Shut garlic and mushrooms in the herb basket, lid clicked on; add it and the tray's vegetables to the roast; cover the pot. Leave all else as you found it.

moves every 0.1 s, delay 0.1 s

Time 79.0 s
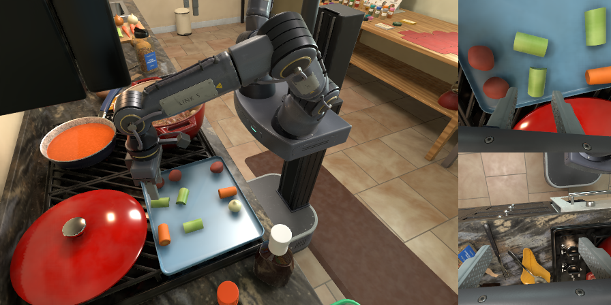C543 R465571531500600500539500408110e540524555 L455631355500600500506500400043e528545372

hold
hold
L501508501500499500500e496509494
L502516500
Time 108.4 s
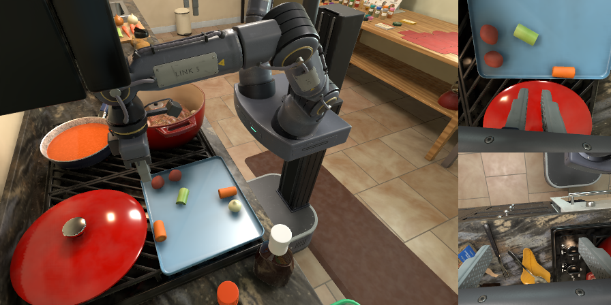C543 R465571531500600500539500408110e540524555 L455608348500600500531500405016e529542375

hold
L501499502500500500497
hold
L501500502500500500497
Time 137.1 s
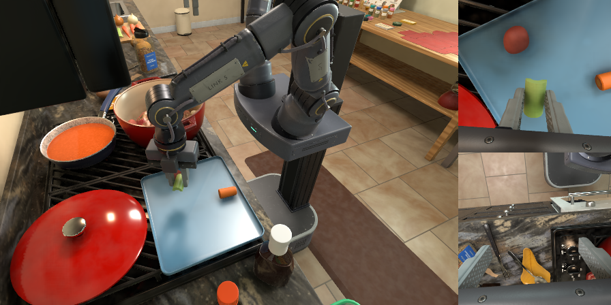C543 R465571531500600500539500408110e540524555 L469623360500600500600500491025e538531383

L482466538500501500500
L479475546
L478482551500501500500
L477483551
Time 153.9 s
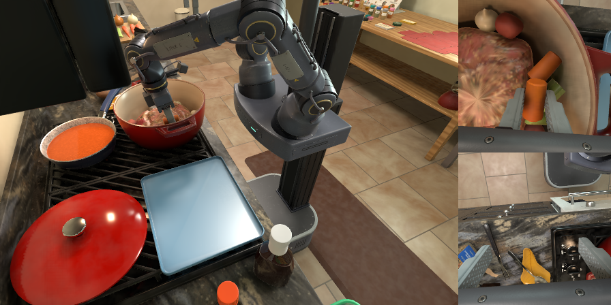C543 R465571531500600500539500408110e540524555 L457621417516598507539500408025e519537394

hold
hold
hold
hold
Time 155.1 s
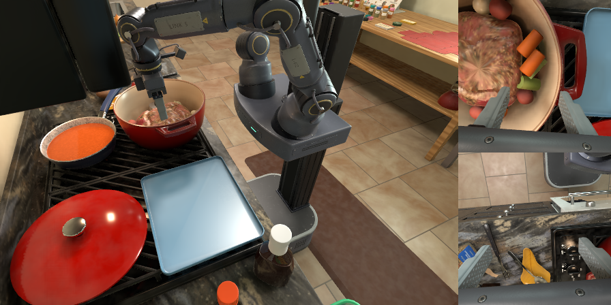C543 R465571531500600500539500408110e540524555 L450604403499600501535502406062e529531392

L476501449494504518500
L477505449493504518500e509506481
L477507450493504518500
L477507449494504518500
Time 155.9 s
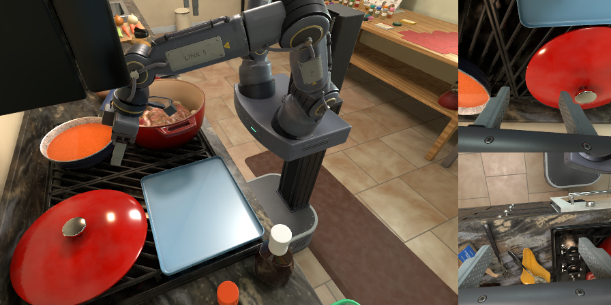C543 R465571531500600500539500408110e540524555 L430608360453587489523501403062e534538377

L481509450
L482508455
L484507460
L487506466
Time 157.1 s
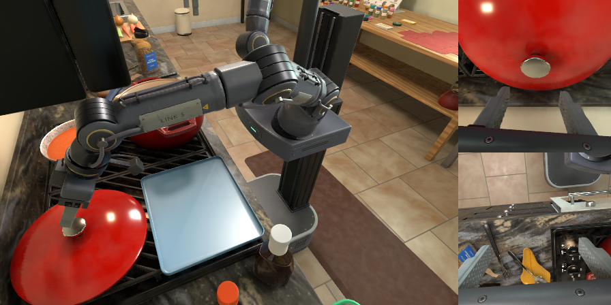C543 R465571531500600500539500408110e540524555 L418613329449585488522500402062e521557368

L497527501
L496528500
L494526501
L493522500
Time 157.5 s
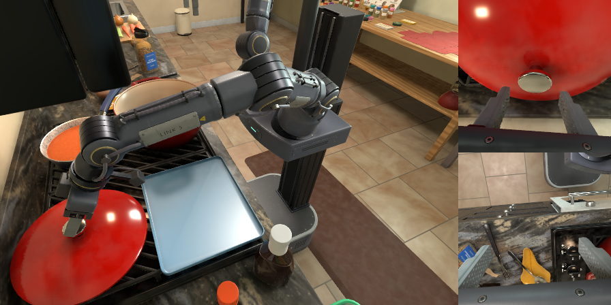C543 R465571531500600500539500408110e540524555 L416624329449585488522500403062e518562367

L493517500
L495513501
hold
L500501502
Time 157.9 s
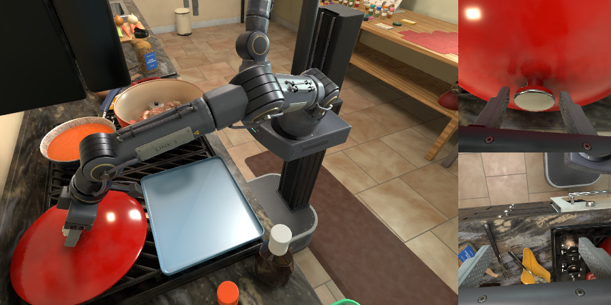C543 R465571531500600500539500408110e540524555 L413632328449585488522500402062e515567366

hold
hold
hold
hold
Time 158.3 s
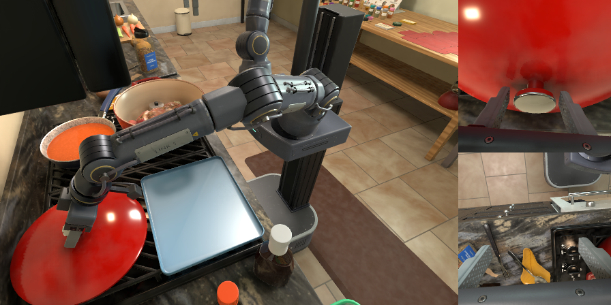C543 R465571531500600500539500408110e540524555 L413631328449585488522500403062e515567366

L502499502
hold
hold
hold
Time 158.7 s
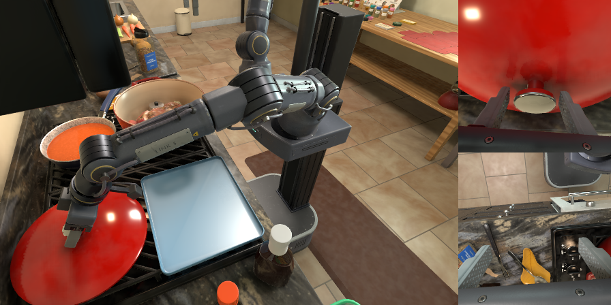C543 R465571531500600500539500408110e540524555 L413631328449585488522500403062e515567366

L502500502500500500460
L502500502500500500460
L501499502500500500460
hold
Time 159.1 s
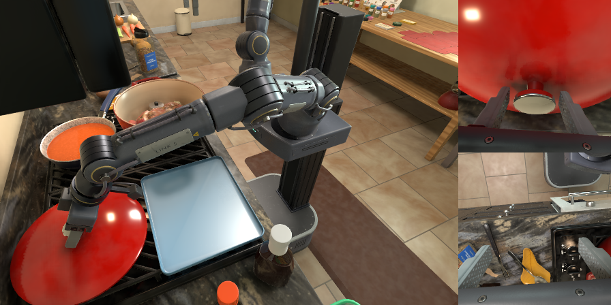C543 R465571531500600500539500408110e540524555 L413632328449585488522500403062e515567366

hold
hold
hold
L502499502500500500460
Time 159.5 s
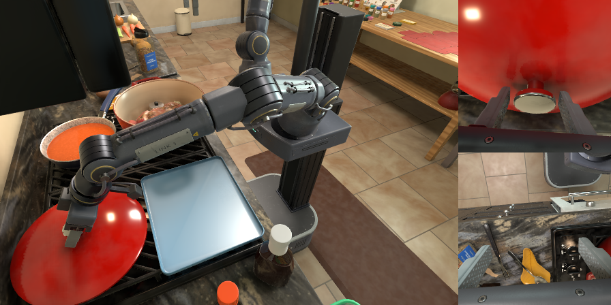C543 R465571531500600500539500408110e540524555 L413631328449585488522500403049e515567366

L501499502500500500490
L501499502500500500490
L501499502500500500490
hold
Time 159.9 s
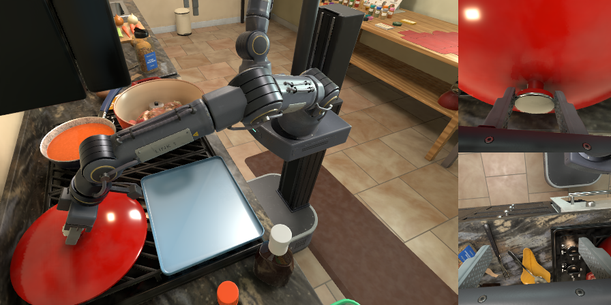C543 R465571531500600500539500408110e540524555 L413631328449585488522500403048e515567366

hold
hold
hold
L502488503
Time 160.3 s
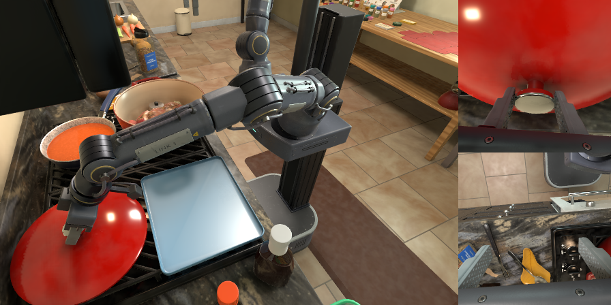C543 R465571531500600500539500408110e540524555 L413631328449585488522500403048e515567366

L502475504
L503458509
L504442514
L509437523e512472507
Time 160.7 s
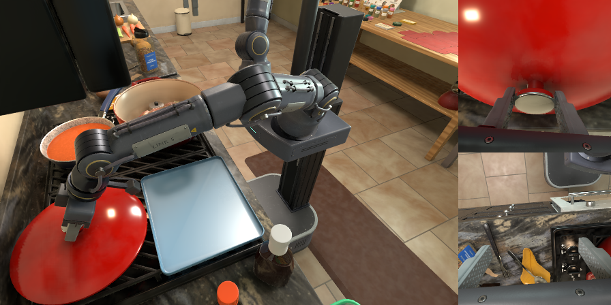C543 R465571530500600500539500408110e540525555 L414623330450586489522500403048e517560369

L510445530499500502500e514472508
L512453538e515470510
L512462544e515471514
L514470548e515472515
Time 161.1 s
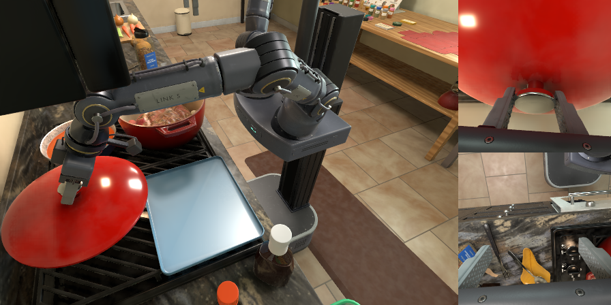C543 R465571531500600500539500408110e540525555 L418605342449585488523500403048e525547374

L515474550e515474515
L515478550e514477516
L515480550
L515482551
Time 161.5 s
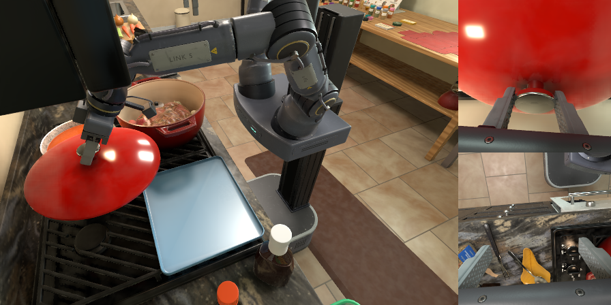C543 R465571531500600500539500408110e540525555 L423598362449585488523500403048e532536381

L516482552
L516482551
L515482550
L515482552
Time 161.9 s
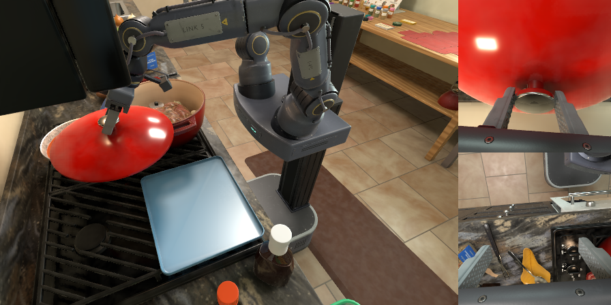C543 R465571531500600500539500408110e540525555 L429594382449585487523500403048e538528389

L515482551
L516483551
L515483551
L515485552
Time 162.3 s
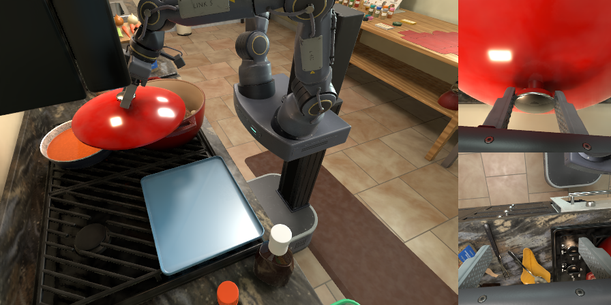C543 R465571531500600500539500408110e540524555 L435589403449585487523500403048e541524396

L515487552
L515493551
L514499547
L513507540
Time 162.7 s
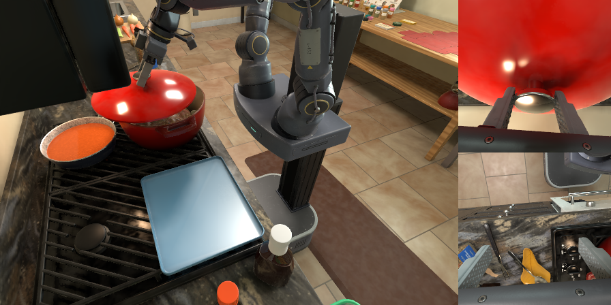C543 R465571531500600500539500408110e540524555 L440587423449585487523500403048e542522402

L510513531
L507517519
L504516509
L503508504
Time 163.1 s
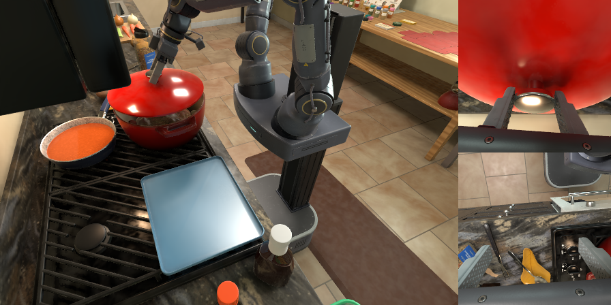C543 R465571531500600500539500408110e540524555 L443594434449585488523500403048e539522405

hold
hold
hold
L503498501
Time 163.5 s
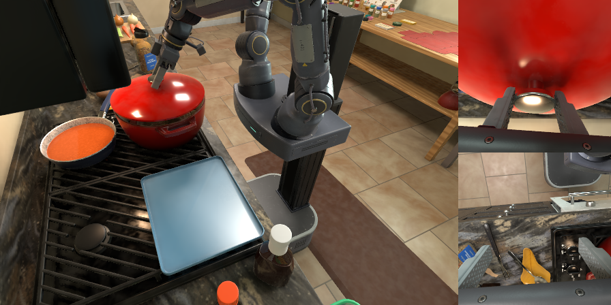C543 R465571531500600500539500408110e540524555 L444597435449585488522500403048e539522405

L503502500
L502504500
L502503501
L502503502
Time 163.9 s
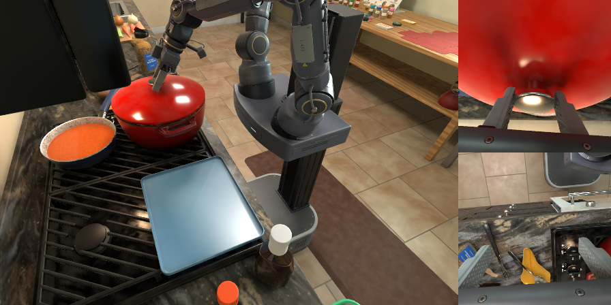C543 R465571531500600500539500408110e540524555 L444600434449585488522500403048e538522405

L503502503
L503501502
hold
hold
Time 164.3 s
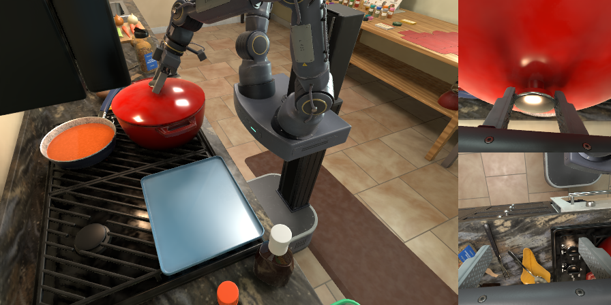C543 R465571531500600500539500408110e540524555 L444601434448585488522500403048e538522405

L502498503
L501496504
L500496506
L499496508
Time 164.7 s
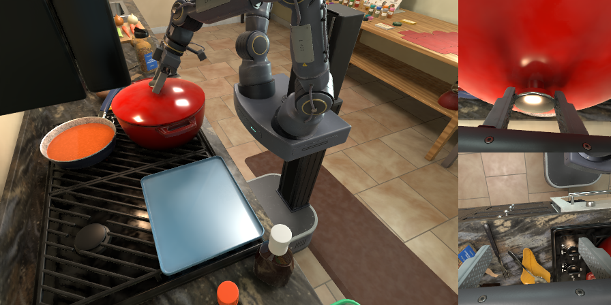C543 R465571531500600500539500408110e540524555 L444601434449585488523500403048e537522406

L499498506
L500499506
hold
L500498506
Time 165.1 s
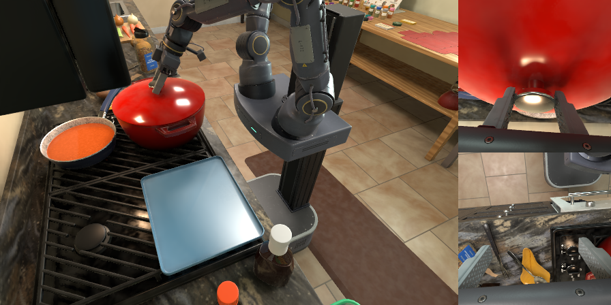C543 R465571530500600500539500408110e540524555 L443601434449585488523501403049e537522406

hold
hold
L498503506499501500527
hold
hold
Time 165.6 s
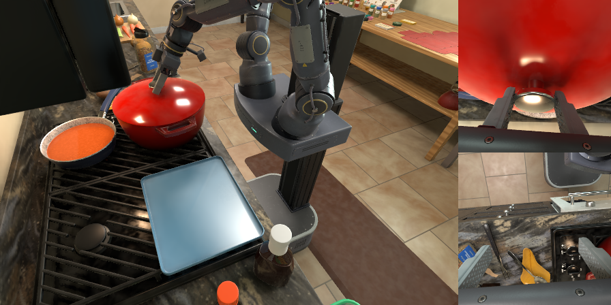C543 R465571531500600500539500408110e540524555 L443601434449585488523500403048e536522406

hold
hold
L503502500500500500500
L506496501
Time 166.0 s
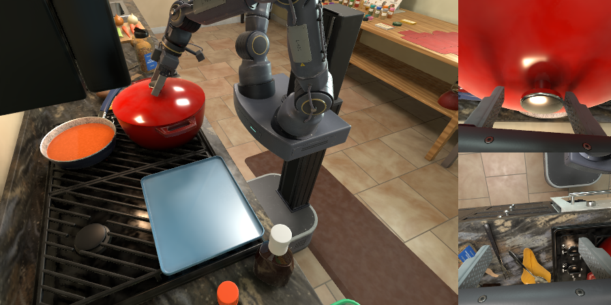C543 R465571531500600500539500408110e540524555 L442602436448585488522500403075e536523406

L509488502
L513479505
L516474505
L517468505
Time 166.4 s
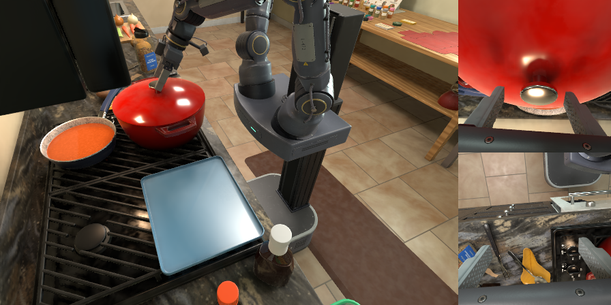C543 R465571531500600500539500408110e540524555 L447594437448585488522500403075e542521405

L517463506
L516462506
L515464506
L513470505
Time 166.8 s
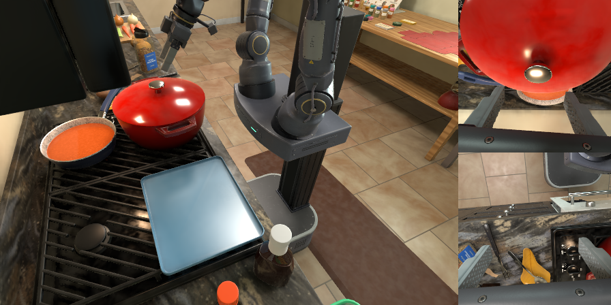C543 R465571531500600500539500408110e540524555 L454579438448585488522500403075e550519404

L511474504
L508481503
L505490503
hold
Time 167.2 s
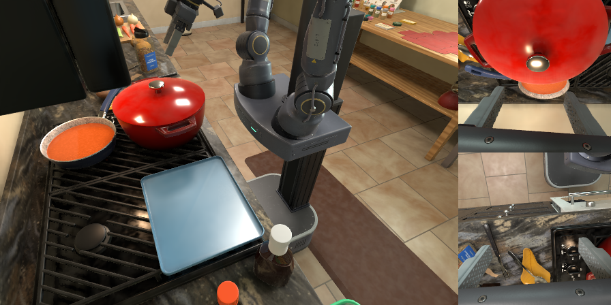C543 R465571531500600500539500408110e540524555 L457571439448585488522500403075e553518404

hold
hold
hold
hold
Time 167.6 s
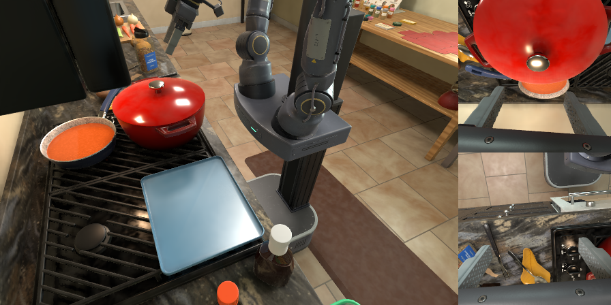C543 R465571531500600500539500408110e540524555 L457571439448585488522500403075e553518404

L500501501
hold
hold
hold
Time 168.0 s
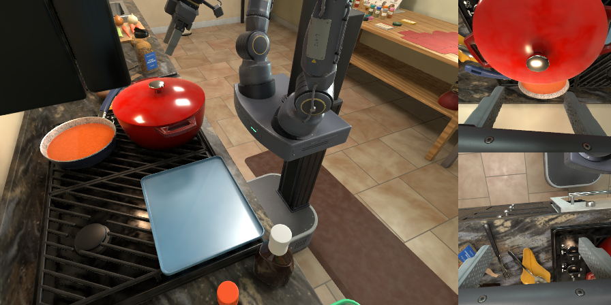C543 R465571531500600500539500408110e540524555 L457572439448585488522500403075e553518404

hold
hold
hold
hold
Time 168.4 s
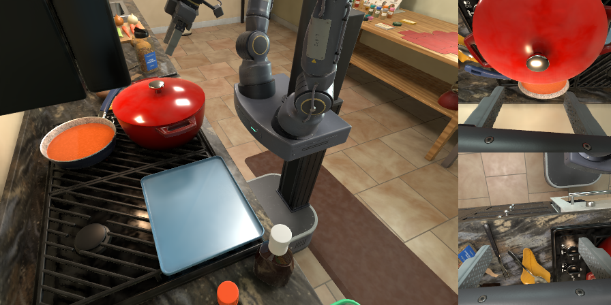C543 R465571531500600500539500408110e540524555 L457572439448585488522500403075e553518404

hold
hold
hold
hold
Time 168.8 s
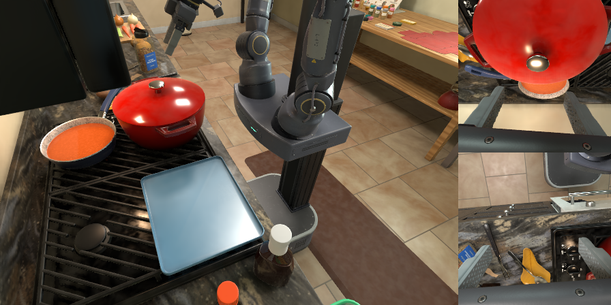C543 R465571531500600500539500408110e540524555 L457572439448585488522500403075e553518404

hold
hold
hold
hold
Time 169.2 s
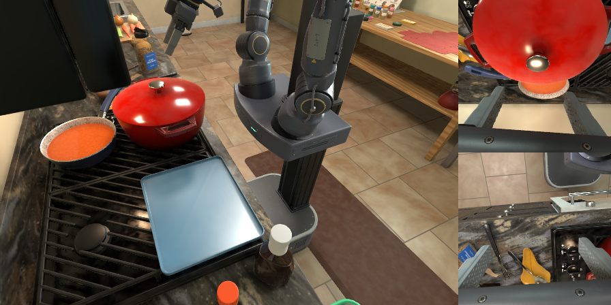C543 R465571531500600500539500408110e540524555 L457572439448585488522500403075e553518404

hold
hold
hold
hold
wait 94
done
